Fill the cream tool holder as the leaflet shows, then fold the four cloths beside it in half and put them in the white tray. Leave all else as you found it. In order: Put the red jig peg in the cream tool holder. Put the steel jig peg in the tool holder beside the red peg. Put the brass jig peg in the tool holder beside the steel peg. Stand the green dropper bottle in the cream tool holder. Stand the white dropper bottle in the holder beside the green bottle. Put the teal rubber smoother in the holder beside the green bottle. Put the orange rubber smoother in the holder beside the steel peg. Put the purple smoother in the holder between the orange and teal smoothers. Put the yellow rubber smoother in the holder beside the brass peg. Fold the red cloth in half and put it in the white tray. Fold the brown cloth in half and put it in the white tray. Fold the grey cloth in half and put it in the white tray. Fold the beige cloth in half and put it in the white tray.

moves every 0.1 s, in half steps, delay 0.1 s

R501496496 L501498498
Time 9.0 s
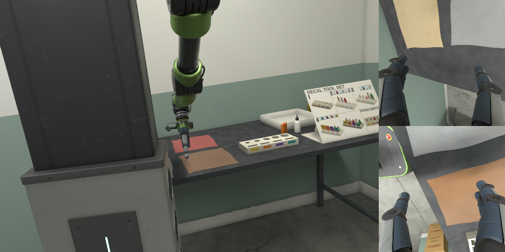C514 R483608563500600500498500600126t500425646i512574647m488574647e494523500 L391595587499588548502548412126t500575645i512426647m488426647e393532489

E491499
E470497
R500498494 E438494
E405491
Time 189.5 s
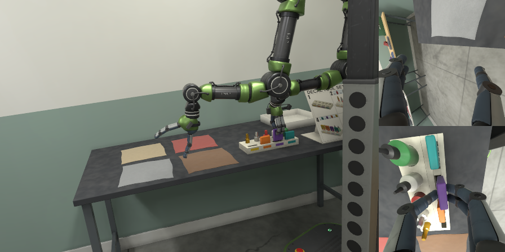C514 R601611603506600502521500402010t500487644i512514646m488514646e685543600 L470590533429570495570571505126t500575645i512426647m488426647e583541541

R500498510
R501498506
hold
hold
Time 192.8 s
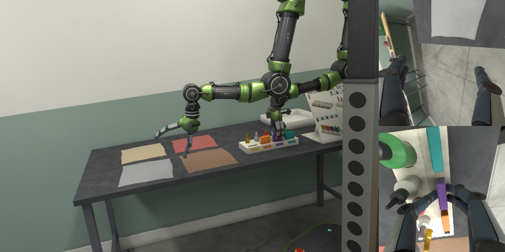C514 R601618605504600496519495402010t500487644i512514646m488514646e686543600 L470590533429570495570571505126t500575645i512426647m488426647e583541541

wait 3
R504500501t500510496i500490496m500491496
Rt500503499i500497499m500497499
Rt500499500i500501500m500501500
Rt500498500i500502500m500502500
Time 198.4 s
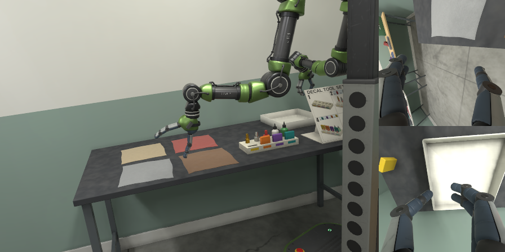C514 R684585712500600500403499478035t500473646i512525647m488526647e691540626 L470590533429570495570571505126t500575645i512426647m488426647e583541541

R613516527500538500500
R612522511500540500500
R609528494500540498500
R606534479500540498500
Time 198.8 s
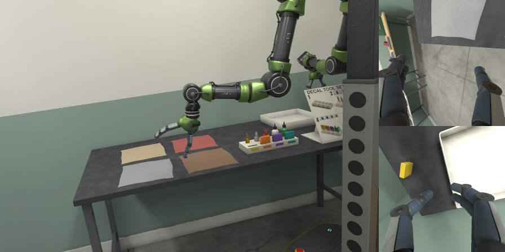C514 R703588717499600499400499500035t500473646i512525647m488526647e695538632 L470590533429570495570571505126t500575645i512426647m488426647e583541541

R603538470500540498500
R600542466500542498500
R596546465500540498500
R579554470500534500500
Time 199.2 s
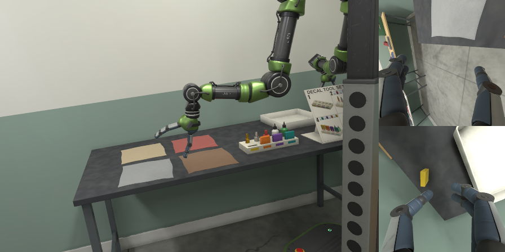C514 R721594713500600500403500524035t500473646i512525647m488526647e699538632 L470590533429570495570571505126t500575645i512426647m488426647e583541541

R559560476500526500500
R535556486500516500500
R516546493500510498500
R504528499
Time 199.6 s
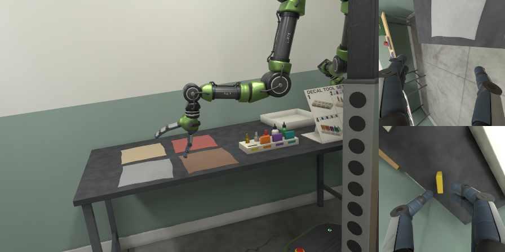C514 R733604709499600500409500541035t500473646i512525647m488526647e703538632 L470590533429570495570571505126t500575645i512426647m488426647e583541541

hold
hold
hold
R502506498
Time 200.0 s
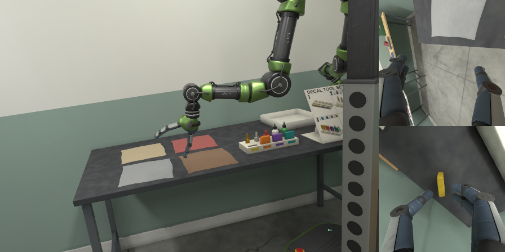C514 R733608709500600500410500543035t500473646i512525647m488526647e703538633 L470590533429570495570571505126t500575645i512426647m488426647e583541541

R502514498t500501500i500499500m500499500
R502522498
R502528498t500502500
R503534496t500501500i500499500m500499500
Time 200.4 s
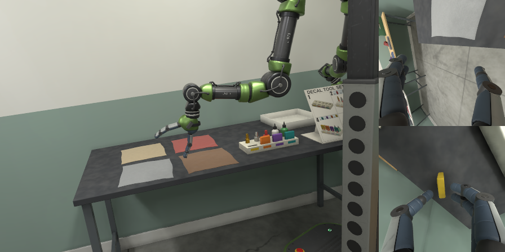C514 R733611709500600500410500543033t500474646i512525647m488525647e703538633 L470590533429570495570571505126t500575645i512426647m488426647e583541541

R503536496t500502500
R503536496t500501500i500499500m500499500
R502532498i500499500m500499500
R502524498i500499500m500499500
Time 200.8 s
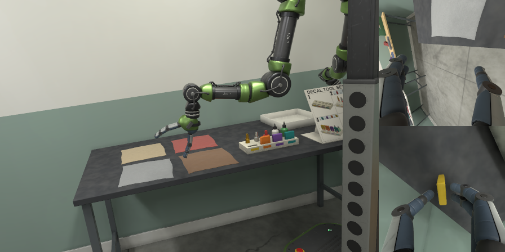C514 R734617709500600500410500543031t500476646i512524647m488524647e703537635 L470590533429570495570571505126t500575645i512426647m488426647e583541541

R500518500
R500510498
hold
hold
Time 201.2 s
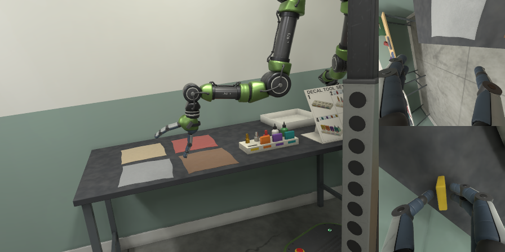C514 R734620709500600500410500543030t500476646i512523647m488523647e704537636 L470590533429570495570571505126t500575645i512426647m488426647e583541541

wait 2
Rt500505500i500496500m500495500
Rt500506500i500495500
Rt500506500i500495500m500495500
Rt500506500i500495500m500495500
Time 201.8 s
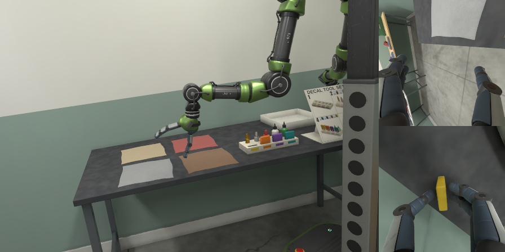C514 R734620709500600500410500543024t500479646i512521647m488520647e703537636 L470590533429570495570571505126t500575645i512426647m488426647e583541541

Rt500506500i500495500m500495500
Rt500506500i500495500m500495500
Rt500501500i500495500m500494500
Rt500505498i500497499m500497499
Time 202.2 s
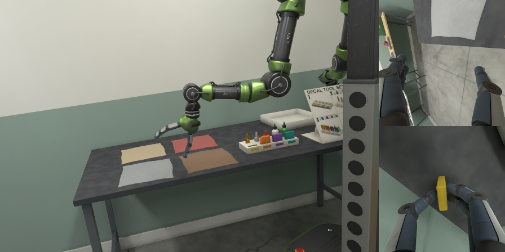C514 R734620709500600500410500543013t500485646i512516647m488515647e703537636 L470590533429570495570571505126t500575645i512426647m488426647e583541541

Rt500511495i500493497m500493497
Rt500517492i500489495m500489495
Rt500517492i500488495m500488495
Ri500487495m500487495
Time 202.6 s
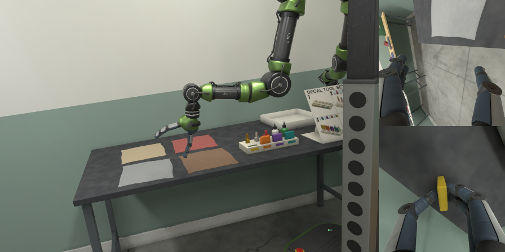C514 R734620709500600500410500543010t500487645i512515647m488514647e703537636 L470590533429570495570571505126t500575645i512426647m488426647e583541541

hold
hold
R502478498
R502456498
R500428498
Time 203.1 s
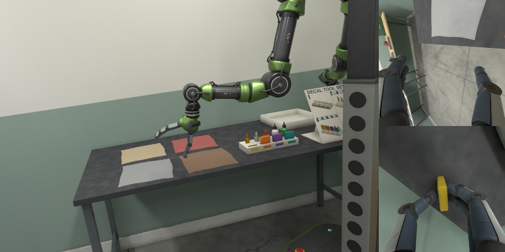C514 R734619709500600500410500543009t500488645i512514647m488514647e703537636 L470590533429570495570571505126t500575645i512426647m488426647e583541541

R500410498500498500500
R494396499500492502500
R484394501500486502500
R457408512500476500500
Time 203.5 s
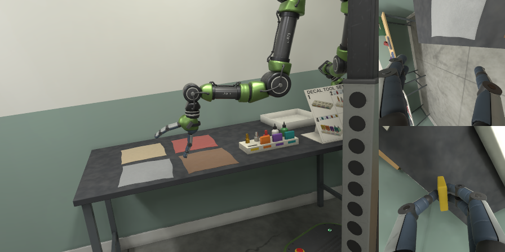C514 R733603709500600500409500541009t500488645i512514647m488514647e703538632 L470590533429570495570571505126t500575645i512426647m488426647e583541541

R429428521500466500500
R405446531500460500500
R396456534500460500500
R391462529500460500500
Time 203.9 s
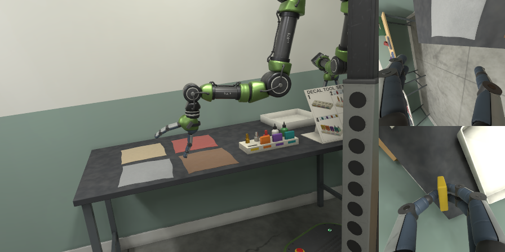C514 R721591713500600500402500522009t500488645i512514647m488514647e700539630 L470590533429570495570571505126t500575645i512426647m488426647e583541541

R390468520500460500500
R387474505500458502500
R388478491502460502500
R387484475502462502500t500514494m500486494
